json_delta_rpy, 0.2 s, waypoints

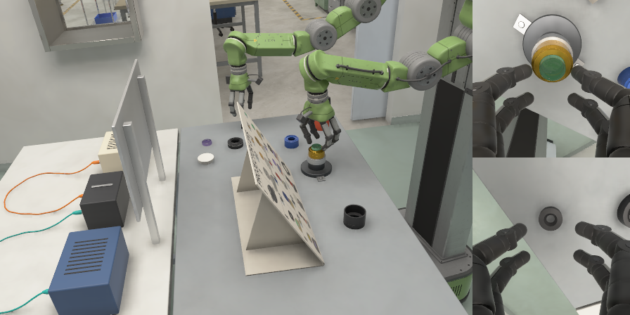R 644 -252 928, 0 0 -100, 59 81 0, 53, tips 18 -34 147, 18 35 147, -18 35 147, -18 -35 146. L 488 117 950, -10 -5 -99, 43 -90 0, 42, tips 18 29 147, 18 -29 147, -18 -29 146, -18 29 147. Base. Camera 983 1182 1625, -17 -83 -53, -96 25 -8

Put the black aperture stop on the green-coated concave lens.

{"right": {"position": {"x": 6.3, "y": -4.0, "z": -11.3}, "rotation": {"roll": 0.0, "pitch": -0.2, "yaw": 0.0}, "grip": 0.41, "thumb": {"thumb_x": 0.0, "thumb_y": -0.3, "thumb_z": 0.0}, "index": {"index_x": 0.0, "index_y": -0.3, "index_z": 0.0}, "middle": {"middle_x": 0.0, "middle_y": 0.3, "middle_z": -0.1}, "ring": {"ring_x": 0.0, "ring_y": -0.1, "ring_z": -0.1}}, "left": {"position": {"x": 1.6, "y": 2.5, "z": 13.3}, "rotation": {"roll": 0.1, "pitch": 0.1, "yaw": 0.0}, "thumb": {"thumb_x": 0.0, "thumb_y": -0.2, "thumb_z": 0.0}, "index": {"index_x": 0.0, "index_y": -0.4, "index_z": 0.0}, "middle": {"middle_x": 0.0, "middle_y": 0.1, "middle_z": -0.2}, "ring": {"ring_x": 0.0, "ring_y": -0.2, "ring_z": -0.2}}, "base": {"forward": -0.1, "left": 0.1, "turn_left": 0.0}}
